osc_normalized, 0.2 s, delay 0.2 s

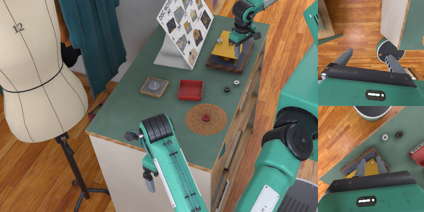R 456 -243 113, -1 0 -100, 27 96 0, 33. L 348 488 224, 0 0 -100, 0 -100 0, 110. Base. Camera -75 965 1209, 44 -52 -73, -82 -57 -9

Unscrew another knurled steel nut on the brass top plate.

[0.083, -0.232, 0.047, -0.008, 0.003, -0.689, 0.39, 0.000, -0.002, 0.001, 0.000, 0.000, 0.000, -1.00, 0.000, 0.000, 0.000]
